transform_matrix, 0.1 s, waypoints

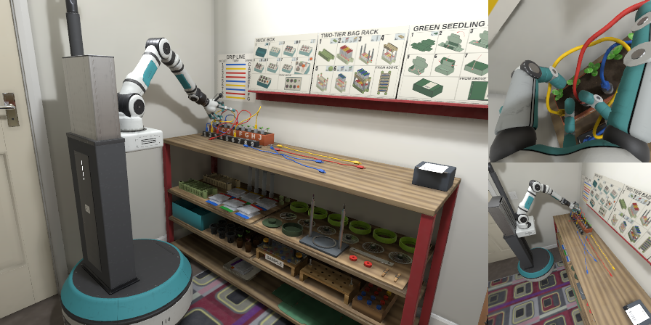R 810 190 923, 83 -9 -54, -54 6 -84, 30, tips 0 -22 131, 112 -37 129, 14 19 132, -14 19 132, -113 -37 129. Base. Camera -622 -1312 1173, 71 65 -27, 68 -74 2
matrix: -0.106 -0.541 0.834 0.810 -0.994 0.056 -0.090 0.190 0.002 -0.839 -0.544 0.923; gripper: 0.030; thumb: 0.000 -0.022 0.131; index: 0.112 -0.037 0.129; middle: 0.014 0.019 0.132; ring: -0.014 0.019 0.132; little: -0.113 -0.037 0.129
base: 0.000 0.000 0.000

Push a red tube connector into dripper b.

matrix: -0.106 -0.542 0.834 0.809 -0.994 0.051 -0.093 0.189 0.008 -0.839 -0.544 0.918; gripper: 0.022; thumb: 0.000 -0.017 0.132; index: 0.113 -0.037 0.129; middle: 0.011 0.015 0.133; ring: -0.011 0.014 0.133; little: -0.112 -0.037 0.129
